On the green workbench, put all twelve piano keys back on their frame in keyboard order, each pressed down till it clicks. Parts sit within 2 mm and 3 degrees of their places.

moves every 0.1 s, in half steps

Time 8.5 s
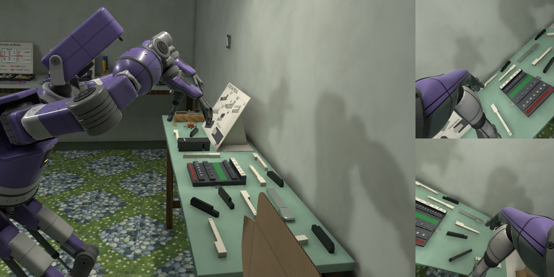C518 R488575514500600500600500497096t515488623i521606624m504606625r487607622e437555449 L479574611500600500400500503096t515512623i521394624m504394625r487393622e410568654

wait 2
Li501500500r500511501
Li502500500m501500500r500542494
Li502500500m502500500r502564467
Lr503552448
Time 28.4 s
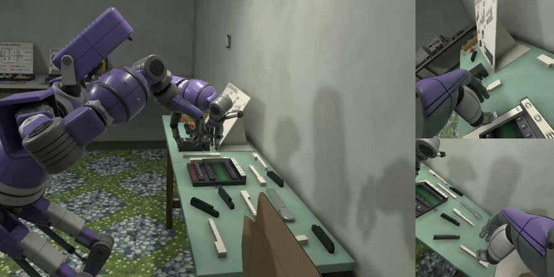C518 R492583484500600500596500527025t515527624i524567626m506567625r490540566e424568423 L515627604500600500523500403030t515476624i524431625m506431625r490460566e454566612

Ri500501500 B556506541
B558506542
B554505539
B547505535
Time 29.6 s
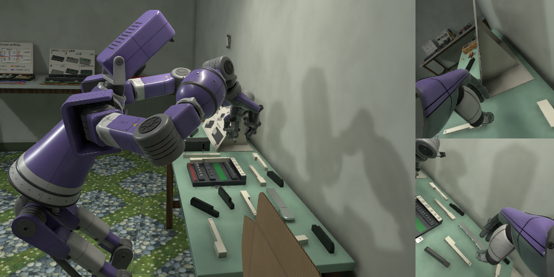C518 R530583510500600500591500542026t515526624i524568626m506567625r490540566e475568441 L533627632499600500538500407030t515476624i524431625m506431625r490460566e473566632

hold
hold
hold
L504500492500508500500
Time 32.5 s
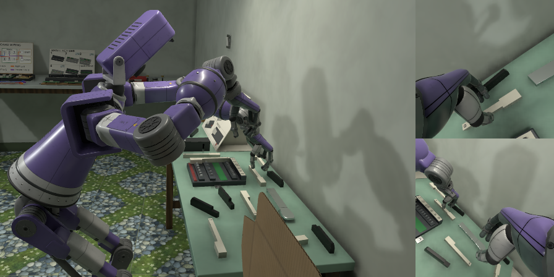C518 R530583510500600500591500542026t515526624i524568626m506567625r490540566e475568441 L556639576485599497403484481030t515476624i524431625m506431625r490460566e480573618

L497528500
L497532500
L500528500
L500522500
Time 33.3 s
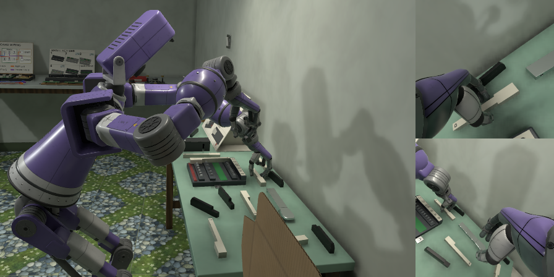C518 R530583510500600500591500542026t515526624i524568626m506567625r490540566e475568441 L556647576485599497403484481030t515476624i524431625m506431625r490460566e480578618

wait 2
Lt500494500i500505500m500505500
hold
Li500505500m500505500
Lt500495500i500505500m500505500
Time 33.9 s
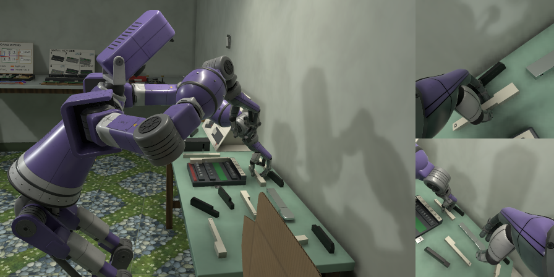C518 R530583510500600500591500542026t515526624i524568626m506567625r490540566e475568441 L556647576485599497403484481020t515470624i524436625m506436625r490460566e480578618

Lt500496500i500505500m500505500
Lt500496500i500505500m500505500
Lt500495500i500506500m500505500
Lt500497499i500502499m500501499
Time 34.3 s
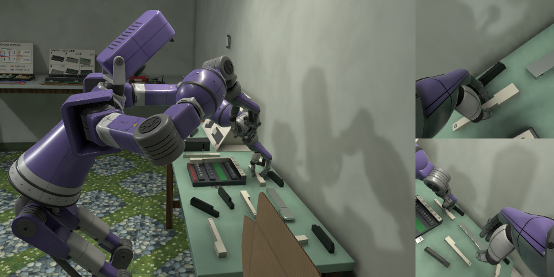C518 R530583510500600500591500542026t515526624i524568626m506567625r490540566e475568441 L556647576485599497403484481012t515468625i524441626m506441626r490460566e480578618

Lt501492497i499503498m500502498r500500499
Lt501488496i499504498m500504498r500500497
L500494500t501488496i499505498m500505498
L500484500i499506498m500506498r500500497
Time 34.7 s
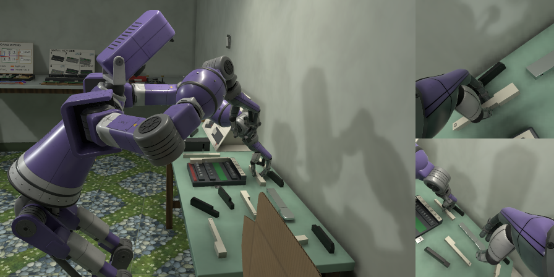C518 R530583510500600500591500542026t515526624i524568626m506567625r490540566e475568441 L556646576484599497403484481011t515466624i524440625m507440626r490460564e480578618

L500468500r500500497
L500452500t501490497m499506497
L500440500r500500497e498464501
L500434500e495462504
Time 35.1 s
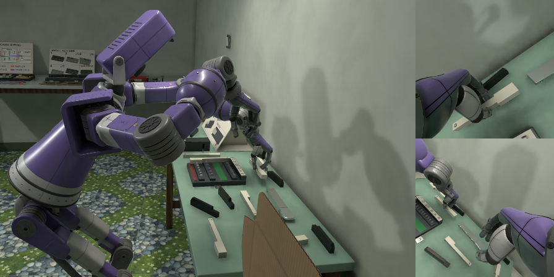C518 R530583510500600500591500542026t515526624i524568626m506567625r490540566e475568441 L556637577485599497403484481010t515466624i524441625m506441625r490460560e480573619

L500442500r500499497e495470504
L500462500e497478500
L500476500e499484498
Lr500499498
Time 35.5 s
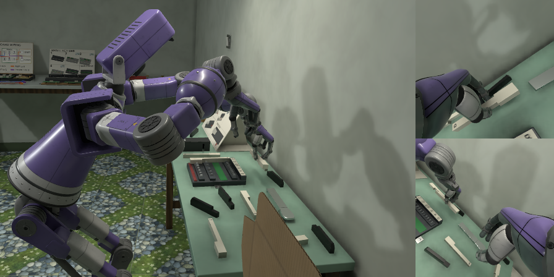C518 R530583510500600500591500542026t515526624i524568626m506567625r490540566e475568441 L556628577485599497403485481010t515466624i524441625m506441625r490459557e479567619

hold
hold
hold
L500496500
L497494500500502500500
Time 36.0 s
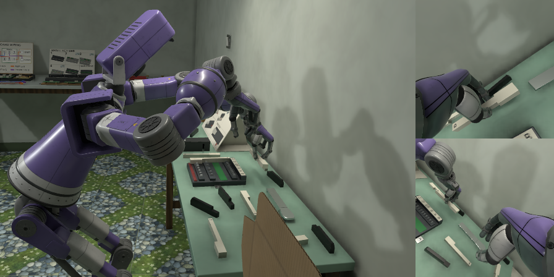C518 R530583510500600500591500542026t515526624i524568626m506567625r490540566e475568441 L556628577484599497403484481010t515466624i524441625m506441625r490458556e479567619

L487494503500512500500
L472496506499526498500
L451498512499546498500
L431500515498564497500
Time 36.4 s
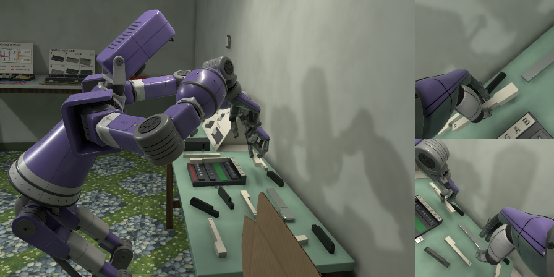C518 R530583510500600500591500542026t515526624i524568626m506567625r490540566e475568441 L550627578485599500401485500010t515466624i524441625m506441625r490458556e476567627

L421500518498574497500e452504588
L416500519498578497500
L412500520499582498500
L411502518497582500500
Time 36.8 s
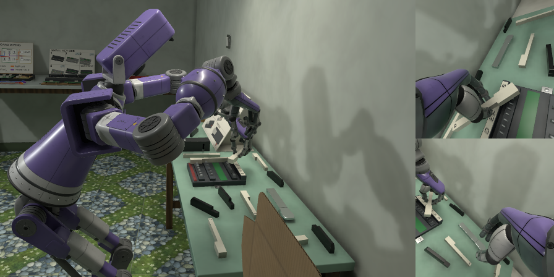C518 R530583510500600500591500542026t515526624i524568626m506567625r490540566e475568441 L533627582490599506416488552010t515466624i524441625m506441625r490458556e465569645

L411500518496584501500
L412502520496582501500
L421502518496574501500e462520536
L429504517496566501500e471514525
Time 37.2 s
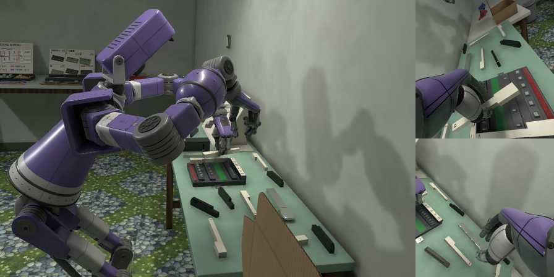C518 R530583510500600500591500542026t515526624i524568626m506567625r490540566e475569441 L515627586496600508458491590010t515466624i524441625m506441625r490458556e456574655

L446514511497552502500
L466524508498534501500
L482532503500516503500
L496522501
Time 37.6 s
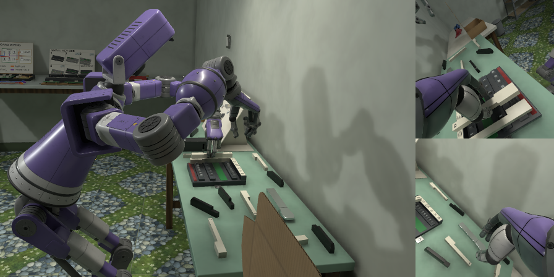C518 R530583510500600500591500542026t515526624i524568626m506567625r490540566e475568441 L507631587498600508483492598010t515466624i524441625m506441625r490458556e453578657

L500514500
hold
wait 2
L501500502
L501504504
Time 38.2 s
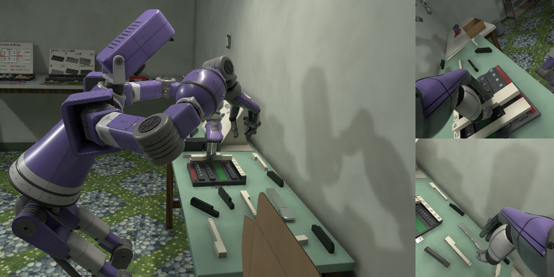C518 R530583510500600500591500542026t515526624i524568626m506567625r490540566e475568441 L507633587497600508484492598010t515466624i524441625m506441625r490458556e453579657

L501508504
L501510502
L500510500
L500508503
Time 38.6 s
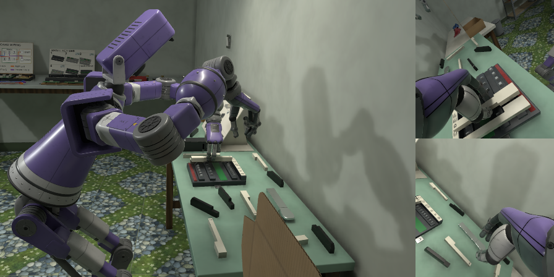C518 R530583510500600500591500542026t515526624i524568626m506567625r490540566e475568441 L507635588497600508484492598010t515466624i524441625m506441625r490458556e453580657

L499506506
L498504504
L498504501
L500506500
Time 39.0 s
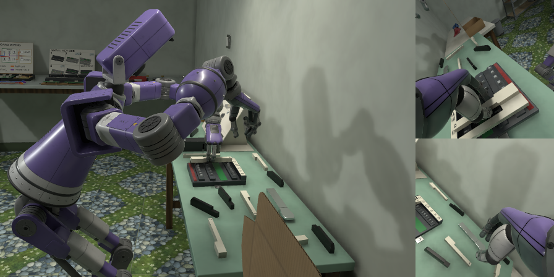C518 R530583510500600500591500542026t515526624i524568626m506567625r490540566e475568441 L507636589497600508484492598010t515466624i524441625m506441625r490458556e452580657

L500506500
hold
L500500500
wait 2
Lt500495499i499503499m500503499
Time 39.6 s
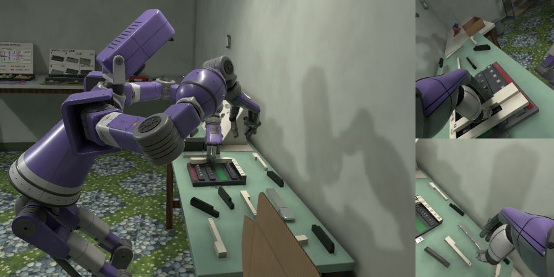C518 R530583510500600500591500542026t515526624i524568626m506567625r490540566e475568441 L507637589497600508484492598010t515466624i524441625m506441625r490458556e452581657

L500498497t499500500i500501500m500501500
Lt500501500i500499500m500499500
Lt500501500i500498500m500498500
Lt500501500i500497500m500497500
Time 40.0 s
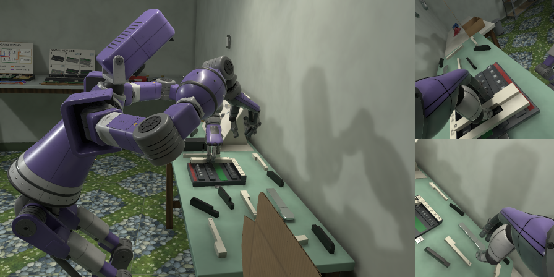C518 R530583510500600500591500542026t515526624i524568626m506567625r490540566e475568441 L507637588497600508484492598014t515468624i524439625m506439625r490458556e452581657

Lt500502500
Li500498500m500498500r500501502
Lr500501505
Lt500496500i500503500m500503500r500502510
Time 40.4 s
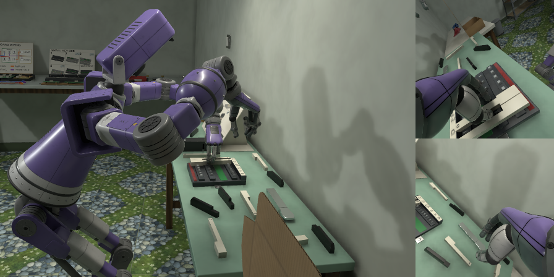C518 R530583510500600500591500542026t515526624i524568626m506567625r490540566e475568441 L507637588497600508484492598018t515470624i524437625m506437625r490459558e452581657

L500492500t500495500i500505500m500505500
L501484502t500495500i500505500m500505500
L504486505496498498500t500495500i500506500m500506500
L506494508492498499500t500495500i500505500m500505500
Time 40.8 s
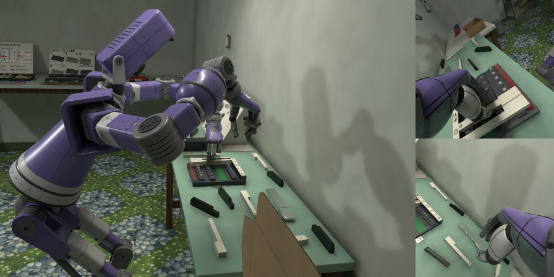C518 R530583510500600500591500542026t515526624i524568626m506567625r490540566e475568441 L507634589498600507483493598007t515464624i524442626m506442626r490460566e452580657

L506498508490498497500t500495500i500506500m500506500
L508500507490498497500t500495500i500505500m500505500
L505502506493500498500t500499499i500502499m500501499
L502506503496500498500t501494498i499504498m500503498r500500499
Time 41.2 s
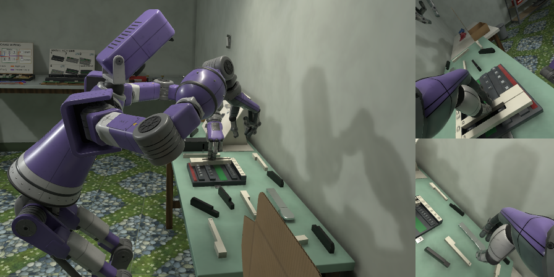C518 R530583510500600500591500542026t515526624i524568626m506567625r490540566e475568441 L509634590499600500482499598000t515459625i524448626m506448626r490460566e450582659

L501508502t501489496i499506498m500506497r500500497
L500512500t501488496i499506498
L500516500t500496500i499502500m500502500r500500497e502502499
L500518500r500500497e502502499
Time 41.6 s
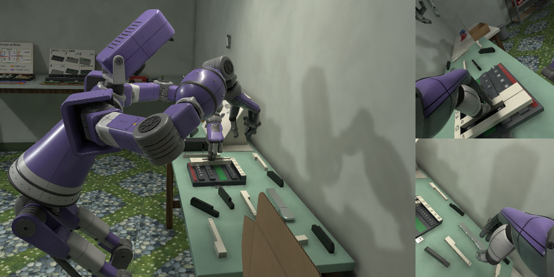C518 R530583510500600500591500542026t515526624i524568626m506567625r490540566e475568441 L509636590500600499482501598000t515458624i524451625m507450624r490460563e449582659

L498524501t500496499e502506499
L501528502i500501500r500499498e502508499
L501528504t501492497i500501499m500502499r500499500
L501528504t502488496i500502499m500503499r500499499
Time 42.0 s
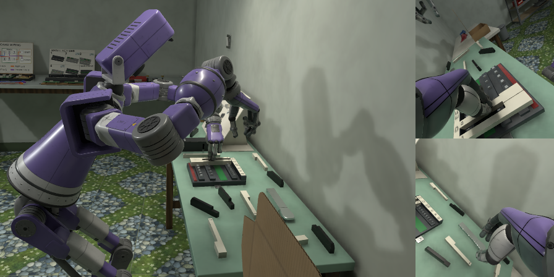C518 R529583510500600500591500542026t515526624i524568626m506567625r490540566e475568441 L509636590500600499482501598000t514460625i523453624m506451624r490459560e450582659

Lr500499498
Lt502487495
R504504502 L499524506t501488496r500500498
R506514505500502500500 L499512506t501494498i500497501m500497500r500500501
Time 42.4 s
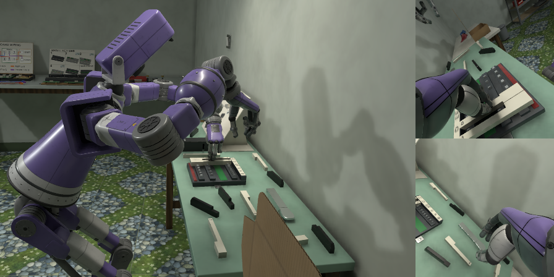C518 R529583510500600500591500542026t515526624i524568626m506567625r490540566e475568441 L509636589501600499482501598000t515459624i523453624m507452624r490458558e450582659

R510532507500506497500 L499494506t501506500i502488502m501488501r500501505
R515558513502510493500 L500462507501498502500t500515500i502483501m500482502r500501506
R519584518504514492500 L499432511500494500500t500516500i500484500m500486500r500501506
R524608522504516489500 L496430534500482500500m499491500
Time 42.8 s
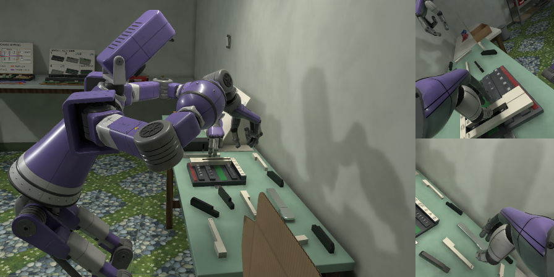C518 R533595513503600501593496535026t515526624i524568626m506567625r490540566e475573440 L509629591500600499480501598019t515470624i525437626m507436626r490460564e448579660

R528616526503518488500 L493446563500470500500i499495500e444468533
R526620528503518488500 L492460597500454500500
R524612527503518488500 L488470618500442500500
R517596519503514490500 L486476627501438502500
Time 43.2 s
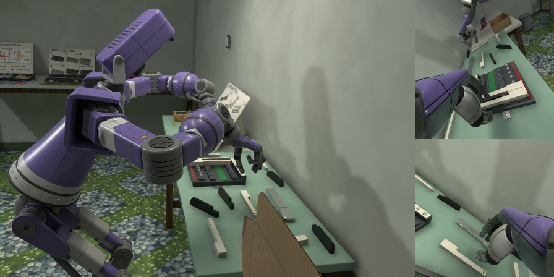C518 R539619518512599502597488523026t515526624i524568626m506567625r490540566e477582443 L507620610500600499451501587027t515474624i524432625m506432625r490460566e433575668

R514580515501510492500 L486476627501438502500
R509570505 L489478620500440500500
R504560502 L489480607500448500500
R500542500 L493484576502462499500
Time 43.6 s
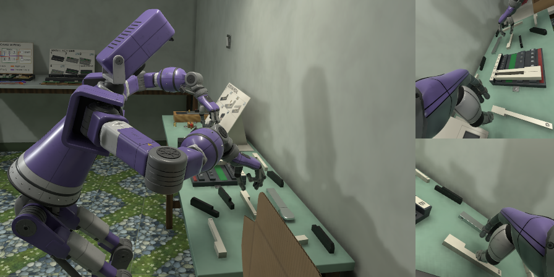C518 R541634520515599502597484519026t515526624i524568626m506567625r490540566e478589445 L504615635500600499419501558027t515474624i524432625m506432625r490460566e416575672

R500528500 L495490549503476500500
R500514500 L498496524501488502500
hold
hold
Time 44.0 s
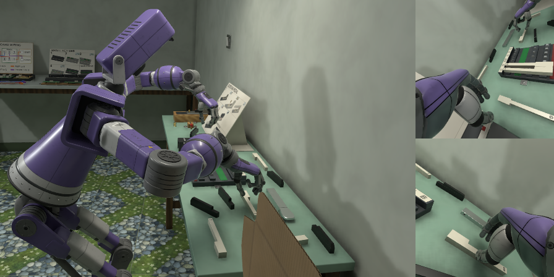C518 R541638520516599502597484519026t515526624i524568626m506567625r490540566e478591445 L503613642500600500413500549027t515474624i524432625m506432625r490460566e412575672

hold
R499508498
R499516498
R499526498e501506502
R500528500e502502499
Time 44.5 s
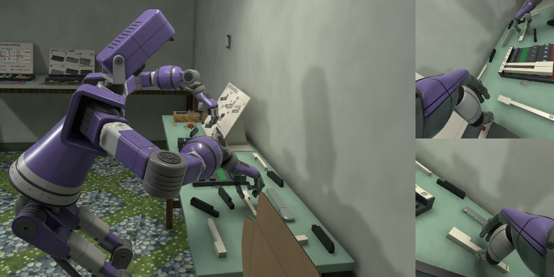C518 R540641520516599502597484519026t515526624i524568626m506567625r490540566e478591445 L503614641500600500413500549027t515474624i524432625m506432625r490460566e412575672

R500528500e500508500 Le498496501
R500522500
R498518501
R500508500
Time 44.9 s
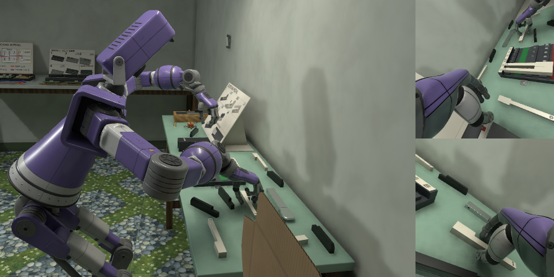C518 R540646520516599502597484519026t515526624i524568626m506567625r490540566e478593445 L503613641500600500413500549027t515474624i524432625m506432625r490460566e412575672

R500504500
hold
hold
hold
Rt500505500i500494500m500495500
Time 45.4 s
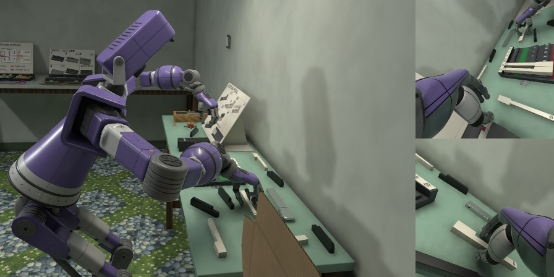C518 R540647520516599502597484519026t515526624i524568626m506567625r490540566e478593445 L503613641500600500413500549027t515474624i524432625m506432625r490460566e412575672

hold
Rt500505500i500494500m500495500
Rt500504500i500493500m500495500
Rt500504500i500494500m500495500
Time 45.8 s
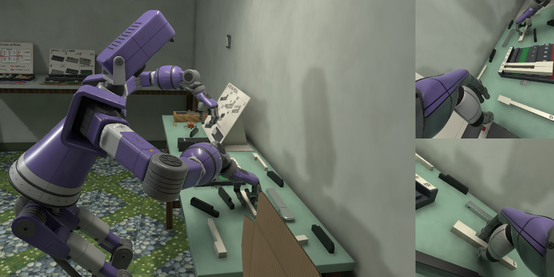C518 R540647520516599502597484519013t515532624i524559626m506561625r490540566e478593445 L503614641500600500413500549027t515474624i524432625m506432625r490460566e412575672

Rt500504500i500493500m500495500
Rt500499500i500498499m500495500
Rt500501500i499497499m500499500
Rt500507498i499496498m500498498
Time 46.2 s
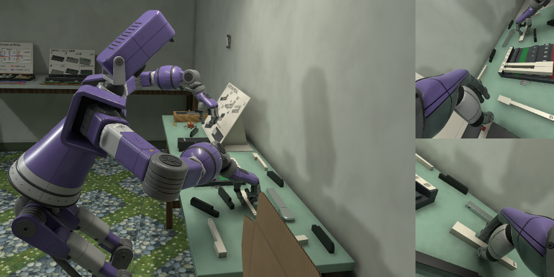C518 R540646520516599502597484519010t515531625i524557626m506557626r490540566e478593445 L503614641500600500413500549027t515474624i524432625m506432625r490460566e412575672

Rt501512497i499494499m500498498r500500497
Rt501514496i499493498m500496498
Rm500495498r500500497
R500496500i498492497m500494498r500500497
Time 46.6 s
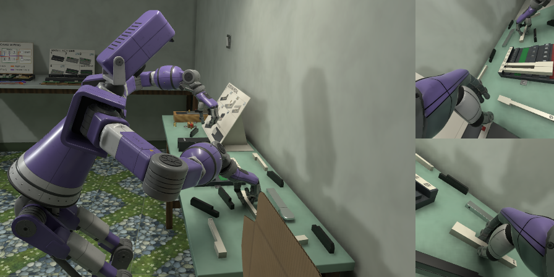C518 R540646520516599502597484519008t515534624i524556626m506558625r490540563e478593445 L503614641500600500413500549027t515474624i524432625m506432625r490460566e412575672

R500486500
R500468500i498493498r500500497
R500450500
R500438500t502513496r500501497
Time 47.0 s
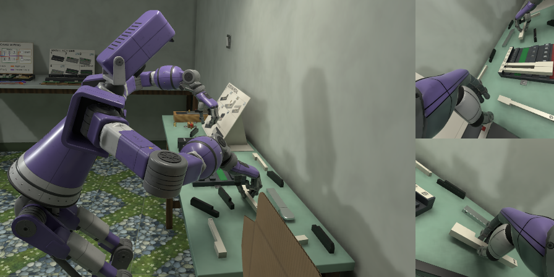C518 R540639520516599502597484519008t515533625i524556626m507557625r490540559e478591445 L503614641500600500413500549027t515474624i524432625m506432625r490460566e412575672

R500434500
R502446499
R500460500r500501498
R500476500
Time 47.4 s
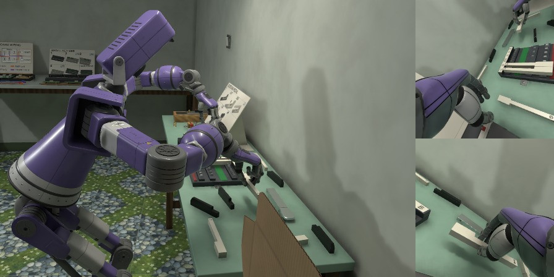C518 R540628520516599502597484519008t515533625i524556626m507557625r490542557e478587444 L503614641500600500413500549027t515474624i524432625m506432625r490460566e412575672

hold
hold
hold
R500498500
R500496503500502500500
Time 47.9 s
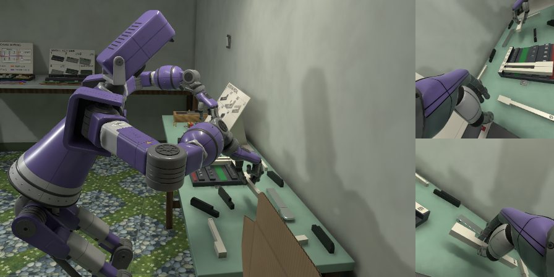C518 R540628520516599502597484519008t515533625i524556626m507557625r490542556e478586444 L503614641500600500413500549027t515474624i524432625m506432625r490460566e412575672

R498494507502514499500
R494496512500528500500
R490500523501548502500e547502555
R484500532501564502500
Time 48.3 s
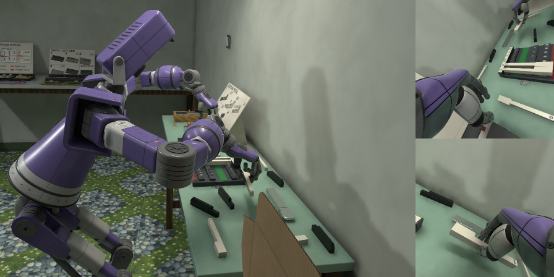C518 R538627523515599500599485493008t515533625i524556626m507557625r490542556e484587450 L503613641500600500413500549027t515474624i524432625m506432625r490460566e412575672

R482500539500576500500e572496603
R482500539498582501500e569488619
R482500542498584501500e562454626
R482500542500584503500e549410629
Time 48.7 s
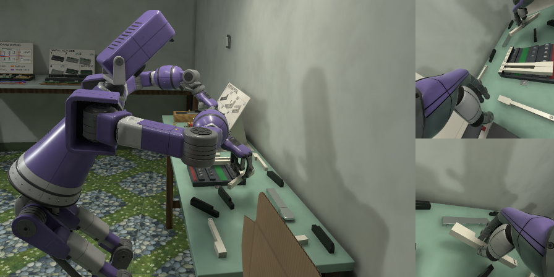C518 R535627530512599493582486445008t515533625i524556626m507557625r490542556e497583473 L503613641500600500413500549027t515474624i524432625m506432625r490460566e412574672

R484498538498584501500e530392621
R482494536500586500500t503513496r500501500e516410622
R482496536500586500500e503438616 Le500502500
R482498536500582500500e495462602
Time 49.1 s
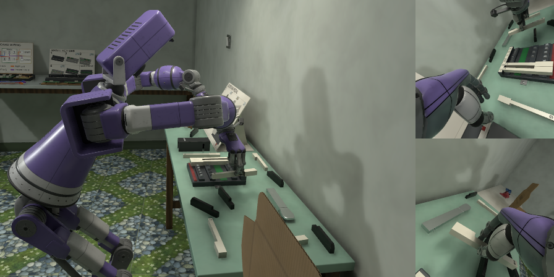C518 R531627538506599487536486408008t515533625i524556626m507557625r490543556e501565498 L503614642500600500413500549027t515474624i524432625m506432625r490460566e412575672

R484498538500584500500e490472599
R484498538501582502500e489488587
R482498539501582502500e485496579
R481502537500584500500e482500572
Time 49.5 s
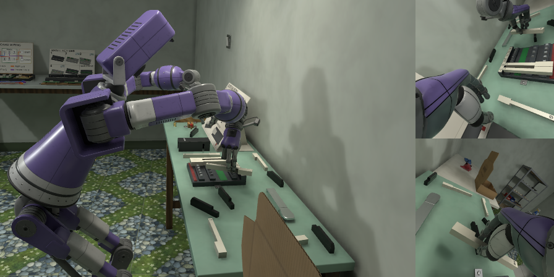C518 R527627546497599486476486404008t516533625i524556626m507557625r490543556e499562517 L503614641500600500413500549027t515474624i524432625m506432625r490460566e412575672

R482500536502582499500e484502561
R482498536502582499500e486508551
R481500537503584500500e491516535
R481500537503584500500
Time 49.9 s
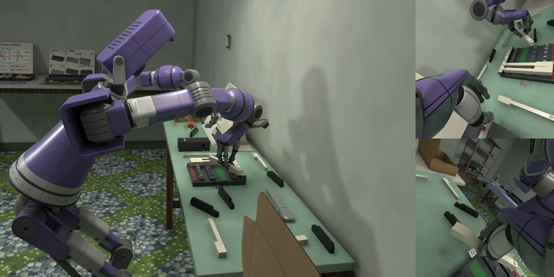C518 R522627555491599491420487441008t516533625i524556626m507557625r490543556e496563528 L503613642500600500413500549027t515474624i524432625m506432625r490460566e412574672

R481502535500582500500e513530480 Le501500502
R482502532501582502500e521528456
R482500532501582502500e518510435
R481498535501582502500
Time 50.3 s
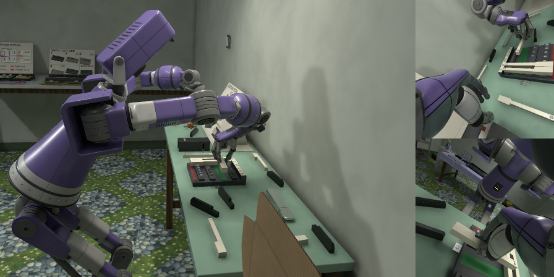C518 R518627562487599497401487496008t516533625i524556626m507557625r490543556e499568521 L503614641500600500413500549027t515474624i524432625m506432625r490460566e412574672

R480500536500582500500
R480498536502584499500e511482406
R478498534503584500500
R478498534503586500500
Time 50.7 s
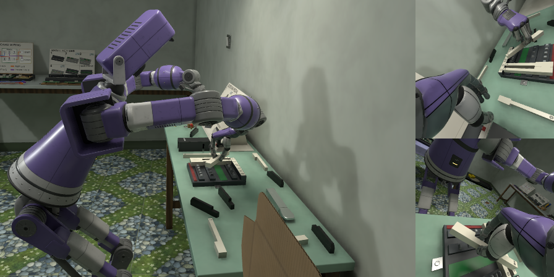C518 R514627570488599504417488554008t516533625i524556626m507557625r490543556e501564504 L503613641500600500413500549027t515474624i524432625m506432625r490460566e412574672

R478498534503584500500
R477498535502582499500
R478498534502580499500
R480500533503574500500
